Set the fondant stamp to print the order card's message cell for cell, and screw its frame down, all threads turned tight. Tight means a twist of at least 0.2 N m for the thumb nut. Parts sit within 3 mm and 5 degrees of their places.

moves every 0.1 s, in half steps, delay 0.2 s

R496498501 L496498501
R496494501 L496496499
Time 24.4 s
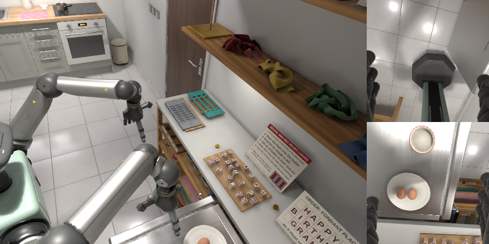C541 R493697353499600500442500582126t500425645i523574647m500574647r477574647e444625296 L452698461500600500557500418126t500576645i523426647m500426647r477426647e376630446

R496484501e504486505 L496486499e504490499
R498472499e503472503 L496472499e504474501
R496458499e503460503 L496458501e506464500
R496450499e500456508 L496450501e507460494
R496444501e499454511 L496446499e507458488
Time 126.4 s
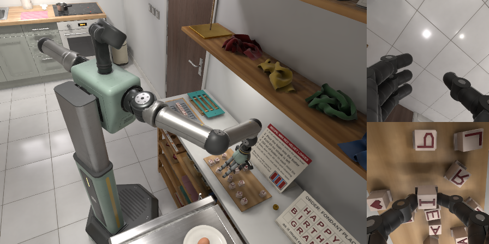C541 R585754451494600498408494461017t500480644i523591638m500516645r477591639e538659407 L317777641500600500413500549040t500529645i523472647m500472647r477472647e307655586

R454492580500496500500i500495503m500469484r500497502
R450498587500496500500
R449498591500496500500t500521491i500499500r500498501e526480547
R447498590500494500500i500499500r500499500e527476557
R447498592t500520491i500498501m500470484
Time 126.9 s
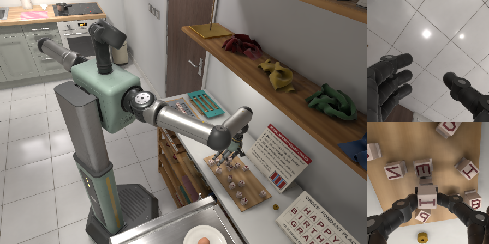C541 R575749469495600497409494459017t500480644i523584643m500516645r477587641e541658412 L317777641500600500413500549040t500529645i523472647m500472647r477472647e307655586

R450498587501496502500i500496502r500498501
R448498588501496502500m500470485r500496502
R447500592502496501500
R448500589502496499500e519486582
R447498590500494500500i500498501m500469484r500497501e517484589
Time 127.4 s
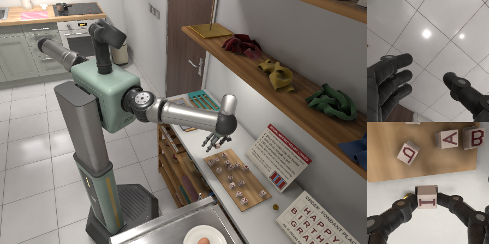C541 R561749493495600496411494455017t500480644i523581644m500516645r477584643e548653429 L317777641500600500413500549040t500529645i523472647m500472647r477472647e307655586

R448498588e512488592
R448500589501496502500
R450498589502494501500r500498501
R448498588
R448498588500496500500
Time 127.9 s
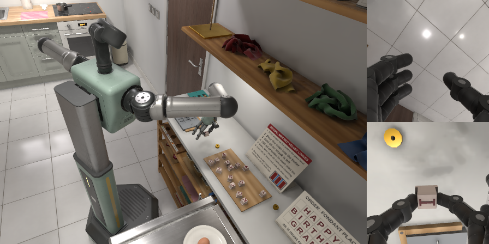C541 R547749518495600496413494452017t500480644i523579645m500516645r477579645e552650453 L317777642500600500413500549040t500529645i523472647m500472647r477472647e307655586

R448498588500496500500
R448498589502496499500e478498598
R450498587502496499500e471494596
R447498586500494500500e465488595
R452500580e459484591
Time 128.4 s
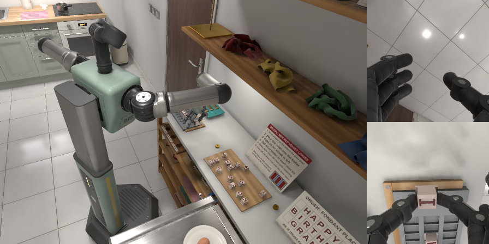C541 R533749543496600495415494448017t500480644i523579645m500516645r477578645e549650479 L317777642500600500413500549040t500529645i523472647m500472647r477472647e307655586

R459500570502496499500
R471506550
R483510528
R494506510
hold
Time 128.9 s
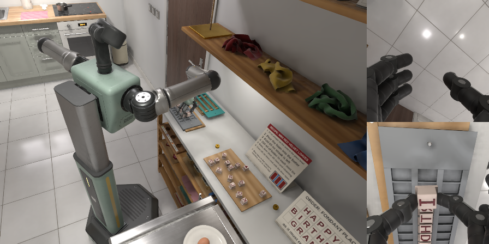C541 R521750563496600495417494445017t500480644i523579645m500516645r477578645e539648500 L317777642500600500413500549040t500529645i523472647m500472647r477472647e307655585

hold
hold
hold
hold
hold
hold
